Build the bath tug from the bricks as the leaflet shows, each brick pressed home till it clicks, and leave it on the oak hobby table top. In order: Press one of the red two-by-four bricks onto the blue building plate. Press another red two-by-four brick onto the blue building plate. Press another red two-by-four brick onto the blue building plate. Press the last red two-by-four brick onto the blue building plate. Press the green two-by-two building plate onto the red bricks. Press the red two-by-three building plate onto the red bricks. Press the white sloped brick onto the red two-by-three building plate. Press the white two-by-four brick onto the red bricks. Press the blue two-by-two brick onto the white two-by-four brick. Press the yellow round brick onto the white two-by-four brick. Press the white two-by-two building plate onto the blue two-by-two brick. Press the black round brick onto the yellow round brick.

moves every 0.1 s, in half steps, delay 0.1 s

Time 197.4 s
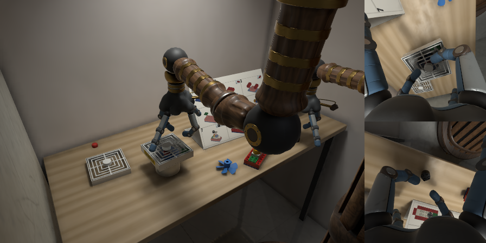C532 R632652486500600500401500489041t500470663i646500657m500530663r357500660e669563391 L492629444501600500582500442041t500531663i645500658m500469663r354500658e545566356

L488498498
hold
hold
hold
hold
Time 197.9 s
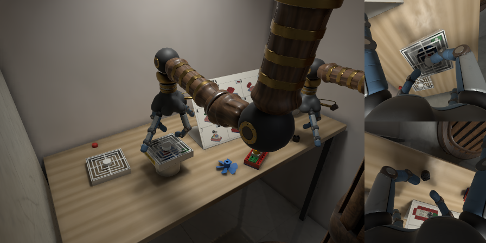C532 R632652486500600500401500489041t500470663i646500657m500530663r357500660e669563391 L489629444500600500582500442042t500531663i645500658m500469663r354500658e544566356

hold
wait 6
R501500498498510499500
R502506496498520499500
R502520496500534500500
R503534495502546501500
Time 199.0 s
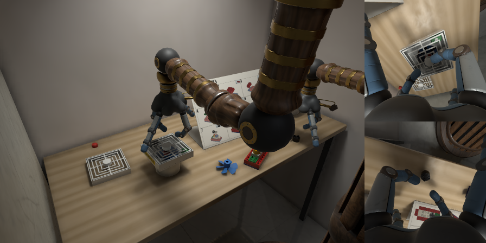C532 R632653486500600499400500500041t500470663i646500657m500530663r357500660e668563391 L489629444500600500582500442042t500531663i645500658m500469663r354500658e545566356

R502544496502536501500
R502546496500518500500t500503500m500497500r497500498
R501534498500508500500t500509500m500492500
R501518498t500512500m500488500
Rt500511500m500488500
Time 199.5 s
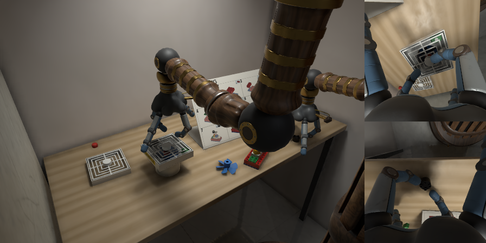C532 R632664486500600499403500524030t500476663i646500657m500526663r355500658e665563392 L489629444500600500582500442042t500531663i645500658m500469663r354500658e545566356

Rt500502498i498500502m500495497r501500501
Rt500502496i496500504r504500503
Ri495500504m500495494r505500504
Ri495500504r505500504
Rt500503498i496500503r504500503
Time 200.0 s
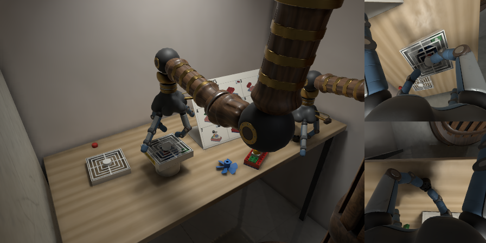C532 R632664486500600500403500524025t500478662i641500662m500523662r358500661e665563392 L489629444500600500582500442042t500531663i645500658m500469663r354500658e544566356

Rt500504498i497500503m500494497r504500503
R501490498i497500503m500493496r504500503
R497478496500498500500t500505497i496500503m500492495
R485452490500490500500t500506497i501500499m500491495r503500502
R467426477500480500500t500507496i502500499m500490494r503500502
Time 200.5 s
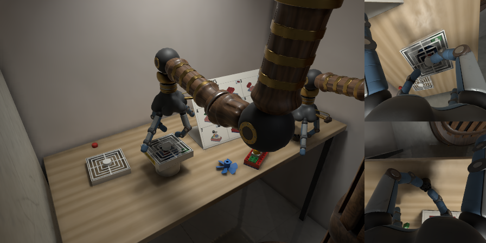C532 R632661485500600500402500522025t500478662i636500666m500522662r364500665e667563390 L489629444500600500582500442042t500531663i645500658m500469663r354500658e545566356

R439416458500464500500i499500501
R413418441500448500500t500508495i499500501m500488493r502500502
R400442432498440499500
R396468432498438499500t500509494m500486491r502500502
R394488431498438499500
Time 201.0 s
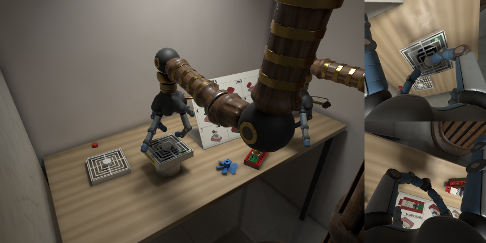C532 R611642472501600500402501479025t500479663i637500665m500523663r367500667e673562389 L489629444500600500582500442042t500531663i645500658m500469663r354500658e544566356

R397496430499438502500t500510493m499484490r503500502
R399500431499440502500
R402500433499442502500t500511492i499500500m499483488
R415498442499450502500t500512491i499500501m499482487r502500501
R435500456499460502500
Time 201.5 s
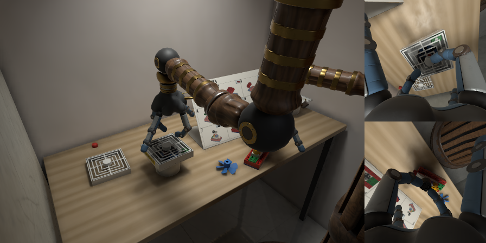C532 R581641452501600501432501426024t500479663i636500666m500523663r370500670e669564398 L489629444500600500582500442042t500531663i645500658m500469663r354500658e545566356

R464506474499478502500t500513491i496500503m499481486r503500501
R488510489499492502500t500513490i498500502m500480485r503500501
R499514497
R502514501t500514490m499478484r502500501
R503510499
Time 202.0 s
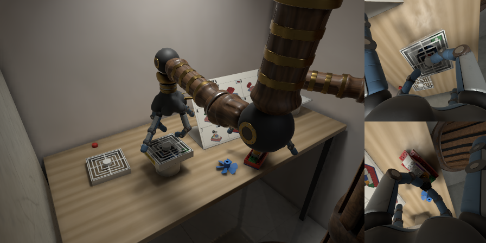C532 R576644449500600500441500419024t500479663i633500668m501523663r374500671e667565400 L489629444500600500582500442042t500531663i645500658m500469663r354500658e545566356

Rt500515488i501500499m499477482r502500502
hold
Rt500516487i501500499m499476481r502500502
hold
Rt500517487i502500498m499474480r502500501
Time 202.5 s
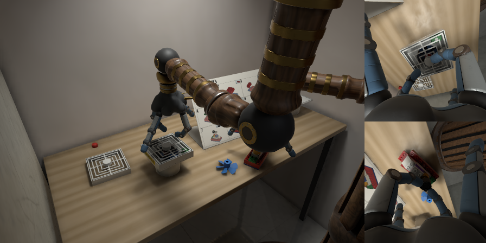C532 R576644449500600500441500420024t500479663i629500671m500523663r376500674e667565400 L489629444500600500582500442042t500531663i645500658m500469663r354500658e545566356

hold
Rt500518486i503500498m499473478
Rt500518485r502500501
Ri504500497m499472477r503500501
R502500501t500519485m499471476
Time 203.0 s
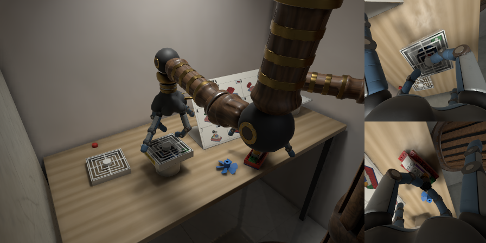C532 R576644449500600500441500420024t500479663i628500672m500523664r379500675e667565400 L489629444500600500582500442042t500531663i645500658m500469663r354500658e545566356

R500502504500502500500t500519484i502500499m499471475r503500501
R499504506500506500500
R500504504t500520483i503500498m499470474r502500501
R500504500
R503504499
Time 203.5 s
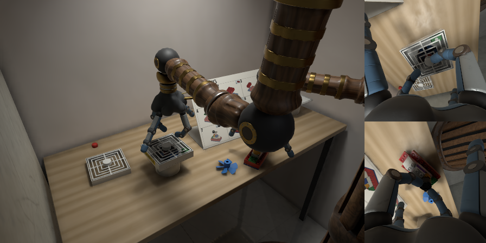C532 R575646450500600500438500421024t500479663i629500671m500523664r383500676e666565401 L489629444500600500582500442042t500531663i645500658m500469663r354500658e545566356

R503504499
R503504499i499500501r501500501
R504504502
hold
R500500500
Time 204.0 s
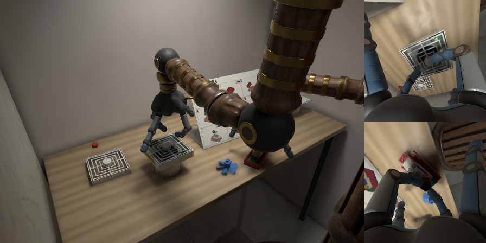C532 R576647450500600500438500421024t500479663i627500672m500523664r384500677e667565401 L489629444500600500582500442042t500531663i645500658m500469663r354500658e545566356

R501500498
R504502497
hold
R502506496
R501512498
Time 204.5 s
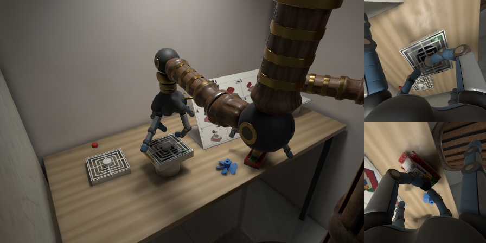C532 R576647450500600500438500421024t500479663i627500673m500523663r384500677e667565401 L489629444500600500582500442042t500531663i645500658m500469663r354500658e545566356

R501518498
R502522496
R501522498
hold
Rt500520486i502500498m500470477
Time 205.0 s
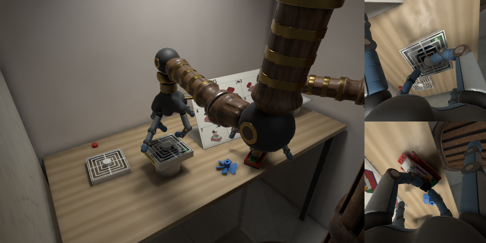C532 R576648450500600500438500421025t500478662i627500673m500523662r384500677e666565401 L489629444500600500582500442042t500531663i645500658m500469663r354500658e544566356

hold
hold
R502508496t500515490i504500498m500476484
R502498496t500505497i503500498m500491495
R502498496t500499500i502500499m500500499
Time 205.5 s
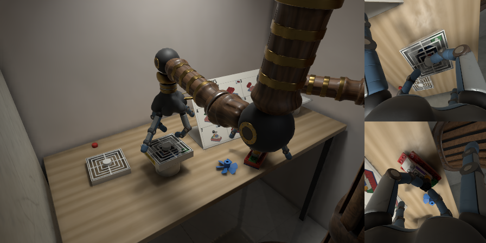C532 R576648450500600500438500421025t500478663i626500673m500523663r384500677e666565401 L489629444500600500582500442042t500531663i645500658m500469663r354500658e544566356

R501496498t500498499m500501499
Ri498500501m500503500 L504498497
R501496498t500497500i499500500
R501492498t500496501i510500493m500504501r485500492
R503482499t500496501i514500490r483500491
